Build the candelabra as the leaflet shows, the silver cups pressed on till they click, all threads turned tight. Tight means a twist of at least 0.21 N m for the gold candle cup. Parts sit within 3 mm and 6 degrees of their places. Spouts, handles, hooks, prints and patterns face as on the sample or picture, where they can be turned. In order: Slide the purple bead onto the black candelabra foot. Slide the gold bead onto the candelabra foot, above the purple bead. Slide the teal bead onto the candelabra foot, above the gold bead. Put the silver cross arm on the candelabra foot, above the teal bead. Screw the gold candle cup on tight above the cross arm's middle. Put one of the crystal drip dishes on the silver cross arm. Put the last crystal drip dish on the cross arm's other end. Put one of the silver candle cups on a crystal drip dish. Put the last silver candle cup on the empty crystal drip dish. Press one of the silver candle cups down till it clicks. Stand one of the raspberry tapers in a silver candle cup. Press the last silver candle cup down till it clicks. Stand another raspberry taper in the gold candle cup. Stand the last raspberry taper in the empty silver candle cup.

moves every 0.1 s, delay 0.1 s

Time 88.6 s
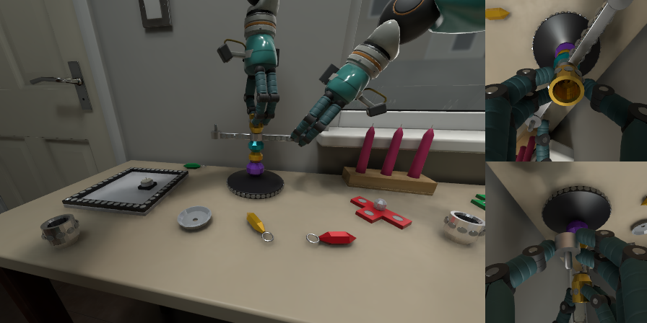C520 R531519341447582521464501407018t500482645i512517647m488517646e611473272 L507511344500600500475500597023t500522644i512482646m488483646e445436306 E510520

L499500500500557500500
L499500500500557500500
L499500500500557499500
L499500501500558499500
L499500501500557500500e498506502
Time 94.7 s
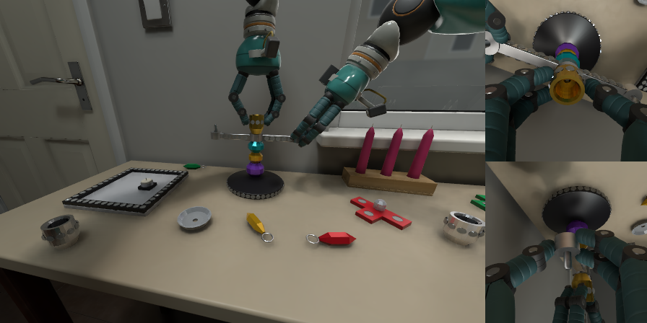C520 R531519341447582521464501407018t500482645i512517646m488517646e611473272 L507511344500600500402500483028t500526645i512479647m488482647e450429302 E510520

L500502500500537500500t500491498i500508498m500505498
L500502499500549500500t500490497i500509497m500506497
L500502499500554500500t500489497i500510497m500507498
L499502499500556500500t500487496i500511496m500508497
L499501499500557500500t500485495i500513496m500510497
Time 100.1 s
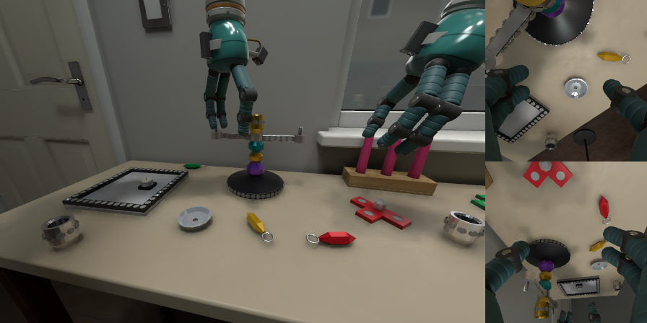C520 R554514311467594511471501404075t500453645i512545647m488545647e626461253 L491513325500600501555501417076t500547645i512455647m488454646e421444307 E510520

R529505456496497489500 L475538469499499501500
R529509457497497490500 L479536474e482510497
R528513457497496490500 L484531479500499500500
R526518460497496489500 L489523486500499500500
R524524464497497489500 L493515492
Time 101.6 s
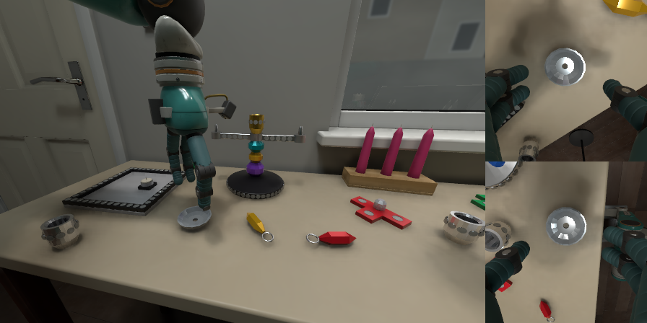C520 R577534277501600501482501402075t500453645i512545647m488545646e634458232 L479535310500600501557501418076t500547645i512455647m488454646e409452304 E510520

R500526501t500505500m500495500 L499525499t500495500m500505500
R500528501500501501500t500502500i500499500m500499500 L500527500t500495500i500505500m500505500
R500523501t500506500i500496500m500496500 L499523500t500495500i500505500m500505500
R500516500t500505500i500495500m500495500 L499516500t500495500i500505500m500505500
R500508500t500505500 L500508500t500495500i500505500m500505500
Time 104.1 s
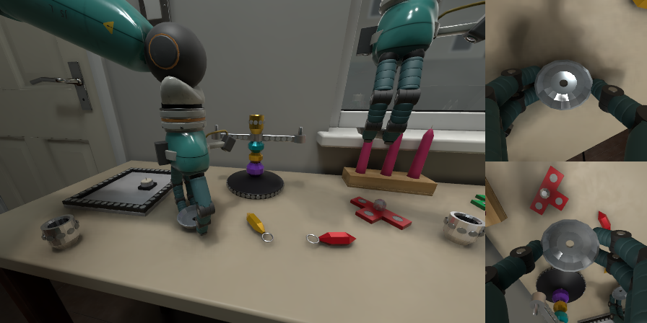C520 R548510316499600500450500413045t500469645i512532646m488531646e611459271 L479548309500600501557501418047t500532645i512468646m488468646e410460306 E510520

R469482543501509500500e457490528
R469485542500509500500e455491525
R472489538501507500500e457493521
R476493532501506500500
R483496524501505500500
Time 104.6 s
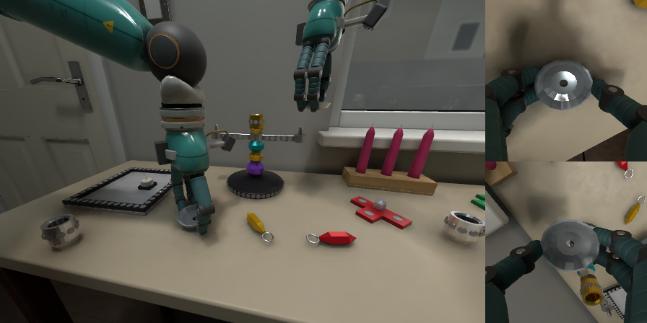C520 R532502337499600500438499422045t500469645i512532646m488531646e588455285 L479548309500600501557501418047t500532645i512468646m488468646e410460306 E510520

R489499516501503500500
R495500508
hold
hold
R500500500
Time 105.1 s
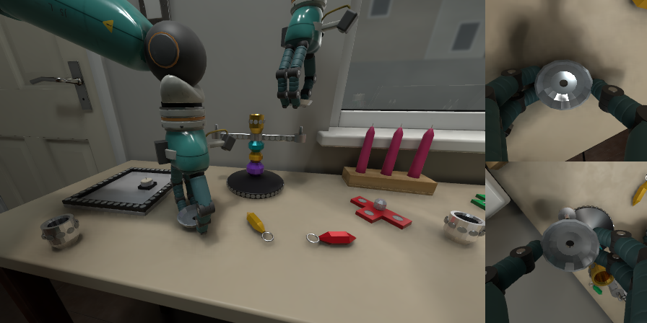C520 R528501343499600501435500424045t500469645i512532646m488531646e579454289 L479548309500600501557501418047t500532645i512468646m488468646e410460306 E510520

R500501500
R501505499501500498500
R503510498501500496500
R504515497502500495500
R504517496502500494500
R504515497
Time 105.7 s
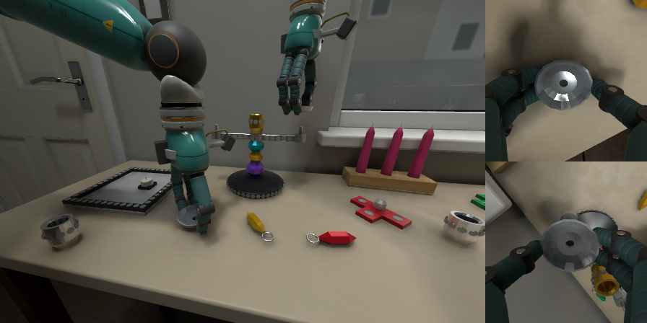C520 R529505342504600503435505424045t500469645i512532646m488531646e579456289 L479548309500600501557501418047t500532645i512468646m488468646e410460306 E510520

R503512498
R502509499
R501507499
R500506500
R500506500
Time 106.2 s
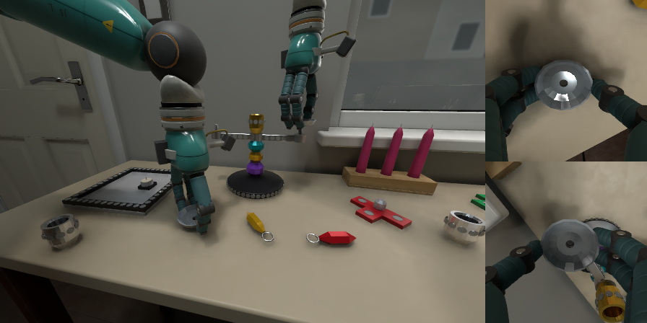C520 R530511341507600503435507424045t500469645i512532646m488531646e581458289 L479548309500600501557501418047t500532645i512468646m488468646e410460306 E510520

R500504500
hold
hold
R500503500t500507498i500494499m500495499 L500491501
R500506500t500502500i500498500m500498500 L500480503
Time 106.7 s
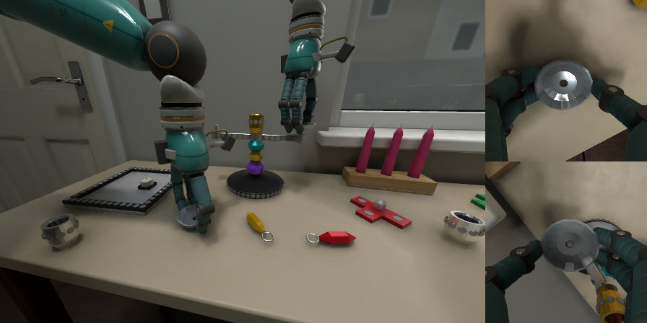C520 R530512341507600503435507424045t500469645i512532646m488531646e581459289 L479548309500600501557501418047t500532645i512468646m488468646e410460306 E510520

R500506500t500499500i500501500m500501500 L501468511e495479495
R500504500t500498500i500502500m500502500 L502461519
R500500500t500497500i500503500m500504500 L502457528
R500498499500501500500t500496500i500504500m500504500 L502460532
R503488497500505500500t500492500i500507500m500507500 L503460536
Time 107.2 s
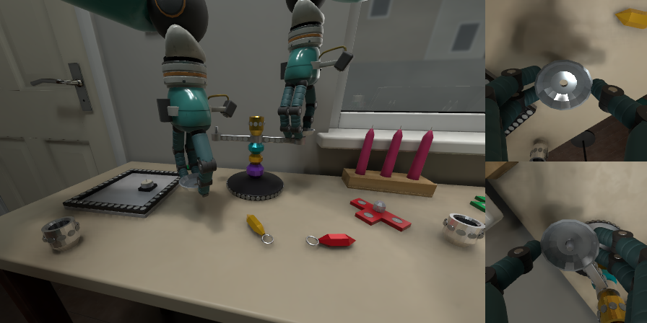C520 R530516341507600503435507424050t500466645i512534647m488534646e581461289 L479532317500600501557501418047t500532645i512468646m488468646e409452304 E510520

R508483493500510500500i500505500 L503461537
R519484485500519501500 L502462538500500500500
R528489478500528501500t500505500i500495500m500495500e533492486 L503464538e514488503
R534496473500532501500t500505500i500495500m500495500e539494481 L503469534e515489502
R536500471500534502500t500505500i500495500m500495500e540496478 L502475528
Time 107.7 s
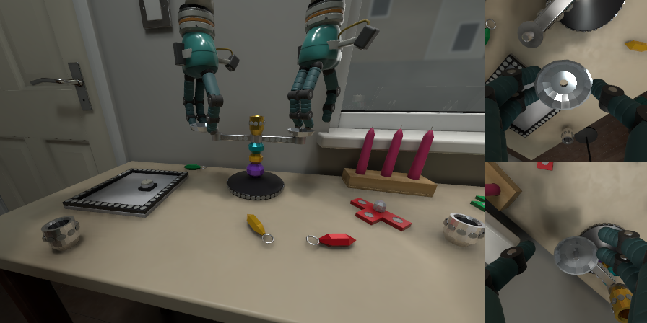C520 R538509335507600502417507445062t500460645i512539647m488539647e590457285 L480511336500600500557500418047t500532645i512468646m488468646e413445304 E510520

R536503471500534502500t500501500i500499500m500499500 L501481520
R535508471500534502500t500505500i500496500m500496500 L501489513
R535512472500534501500t500502500i500499500m500499500 L500495506
R535515472500535501500t500506499i500495499m500495499
R534517473500535501500t500499500i500499500m500499500 L500500500
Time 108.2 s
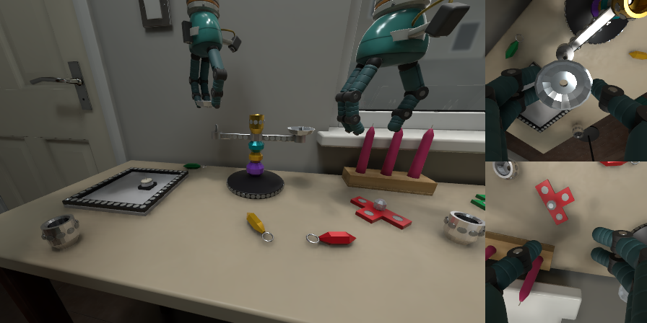C520 R557511320503600499400504504050t500467645i512534647m488533647e611456271 L481502346500600500557500418047t500532645i512468646m488468646e418443305 E510520

R533519473501534501500e529500465
R532522474501534501500
R530524476501533501500
R525524479501530501500
R520519483501525500500
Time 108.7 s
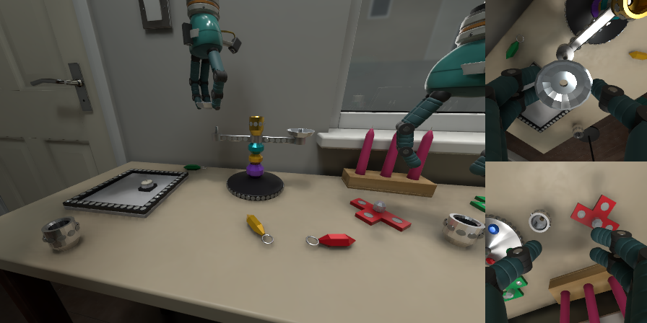C520 R574523306501600500422501562050t500466645i512533647m488533647e626459253 L481503346500600500557500418047t500532645i512468646m488468646e418443305 E510520

R514514488501518500500
R509510492500511500500
R505505496500505500500
hold
hold
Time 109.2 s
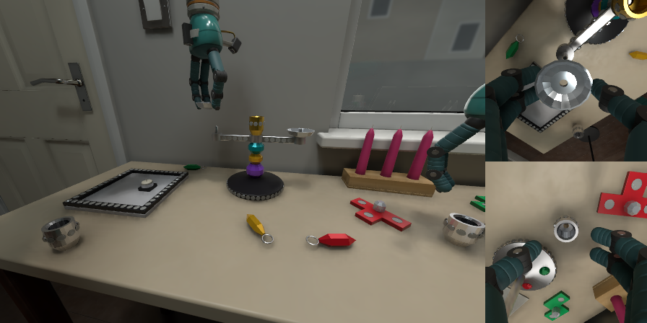C520 R581530300500600501444499583050t500466645i512533647m488533647e630459245 L481502346500600500557500418047t500532645i512468646m488468646e418443305 E510520

R500500501500500500500
R500501501t500504500i500496500m500496500 Lt500488498i500510499m500509499
R500508501t500505500i500495500m500495500 L501505501499500499500t500484496i500513497m500512497
R501517501t500505500i500495500m500495500 L503510503m500512498
R501525501t500501500i500499500m500499500 L505514504499500499500t500483496i500514497m500513497
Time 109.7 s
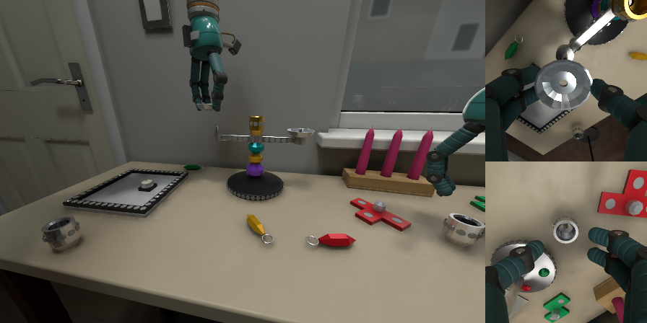C520 R581532301500600501444499583043t500469645i512529647m488529647e630460245 L481504346501600499557499418046t500532645i512468647m488469646e419444305 E510520

R501527500t500505499i500496499m500496499 L506516504499500499500
R501522500t500503500i500497500m500497500e499505504 L505515503499500499500
R500515500t500505500i500495500m500495500e499503503 L504511503
R500507500t500504500i500496500 L502508501
Rt500504500i500496500m500496500 L501505500
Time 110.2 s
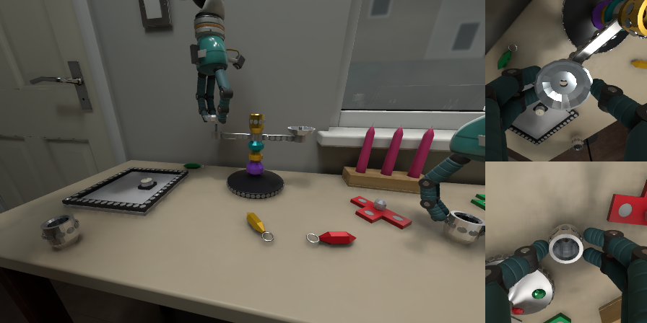C520 R582543301500600501444499583033t500475645i512525646m488524646e630463247 L484510348502600498557497418046t500532645i512468646m488469646e421447307 E510520

Rt500504500i500496500m500496500 L500508500
Rt500504500i500496500m500496500 L499507500
Rt500499500i500501500m500496500 L499505500
Rt500501500i500499500m500499500 L500501500
Rt500508498i500494499m500496499
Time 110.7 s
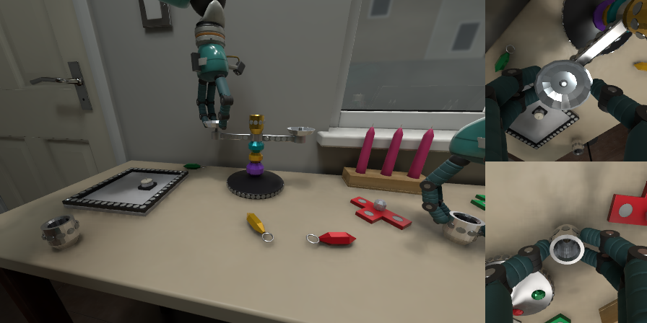C520 R582543301500600501444499583028t500477646i512523647m488520647e630464247 L484513348502600498557497418046t500532645i512469646m488469646e421449308 E510520

Rt500514495i500490497m500492497
R500499500t500512496 L500500500t500487497i500510498m500510498
R499493501500498500500t500511496i500490497m500491497 L500503500t500496499i500504499m500503499
R498484504500496500500 L500506500t500501500i500499500m500499500
R495473512500490500500 L500506500t500502500i500498500m500498500
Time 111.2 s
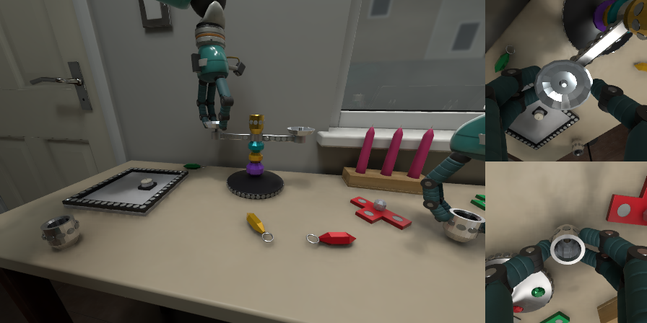C520 R582541301500600501442499582024t500479645i512521647m488519646e630463247 L484514348502600498557497418047t500532645i512468646m488468646e421449308 E510520

R492464521499484500500 L500504500t500503500i500497500m500497500
R488459526499480500500 L500501500t500504500i500496500m500496500
R487456530500479500500 L499496500t500508500i500493500m500493500
R487456531500478500500 L499487499500499500500t500506500
R487458530499478500500e480487526 L497481497499497501500
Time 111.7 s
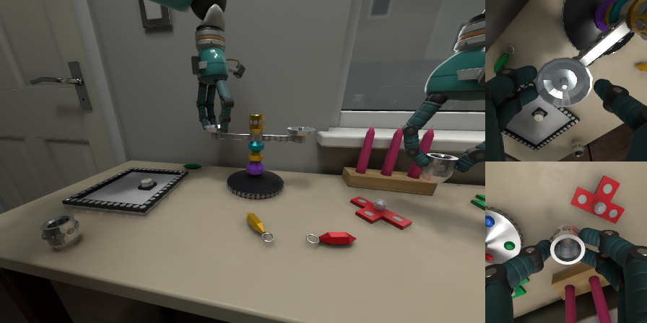C520 R576520313500600501419500559024t500479645i512521647m488519646e625459254 L483514348502600498557497418060t500539645i512462647m488462646e421450308 E510520

R488463527500481500500e481486522 L492483491499496502500
R490469523500484500500 L486490485499495502500t500496500i500504500m500504500
R492477517500488500500 L480501476499493502500t500495500i500505500m500505500
R495487510500492500500 L474512470499491503500t500495500i500505500e472495488
R498493505 L473518468498491503500t500496500i500505500m500504500
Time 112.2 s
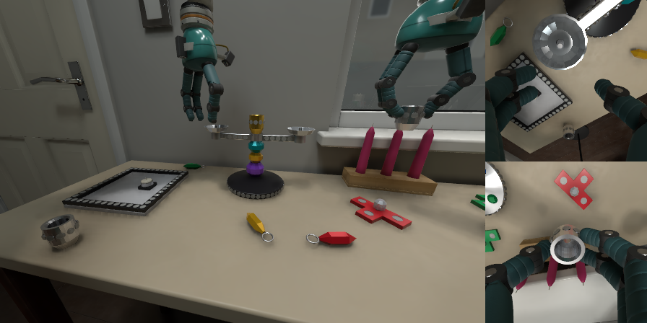C520 R571504325500600500405500532024t500479645i512521647m488519646e616453265 L476510340499600497565498424057t500538645i512463647m488463646e415446305 E510520

R499497502 L475519469498491503500t500496500m500503500
L478519473498492502500t500498500
R500500500 L482515479499494502500t500495500i500504500m500504500
L488512485499496501500t500500501i500501500m500501500
L492508491499497501500t500501500
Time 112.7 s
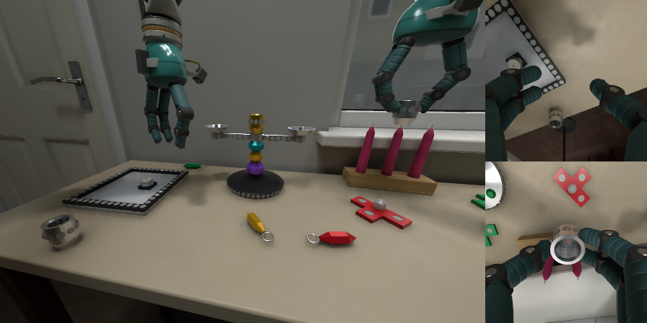C520 R570502326500600500405500531024t500479645i512521647m488519646e615453266 L465519326495600494575500434047t500532645i512468647m488468646e402446299 E510520

L496504496i500499500
hold
hold
hold
B499502500
B497506500
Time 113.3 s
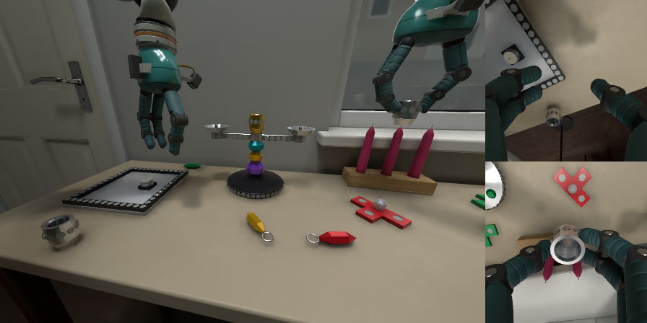C520 R570502326500600500405500531024t500479645i512521647m488519646e615453266 L463520324495600494577500436050t500534645i512467647m488467646e400447298 E510520

B494513499
B490520499
B487526498
B485531498
B484533498
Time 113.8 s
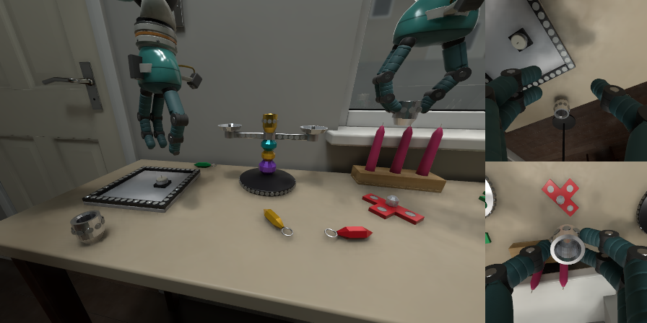C520 R570502326500600500405500531024t500479645i512521647m488519646e616453267 L463520324495600494576500436050t500534645i512467647m488467646e401447298 E510520

B483534498
B484534498
B485532498
L500500500 B486528499
B489523499
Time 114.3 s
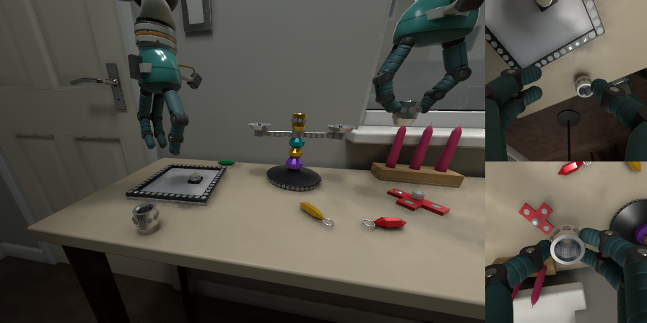C520 R570502326500600500405500531024t500479645i512521647m488519646e617453267 L463520324495600494576500436050t500534645i512467647m488467646e402447298 E510520

B492517499
B495510499
hold
hold
hold
